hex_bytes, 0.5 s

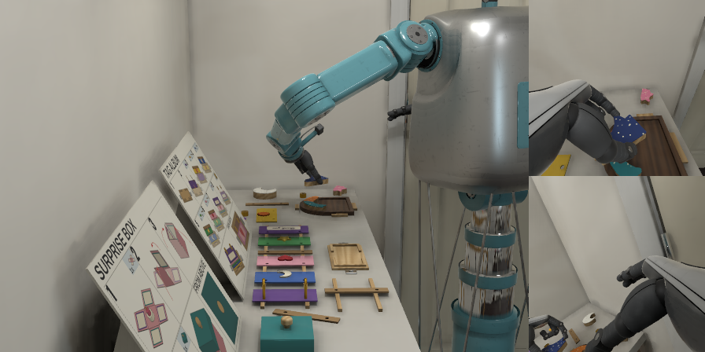R 393 324 1967, -89 35 -29, -38 -24 89, 96, tips 15 -12 123, 21 106 124, 4 106 125. L 133 457 1862, 56 80 20, 30 2 -95, 31, tips 15 -16 124, 15 -78 125, 7 -45 63. Base. Camera 552, 0 24 97, 100 2 0

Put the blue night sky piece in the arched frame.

8008008008008008000008008008008008008008008008008DE96F9E9542825B91D777F37FC7FF800800800800800800800800800
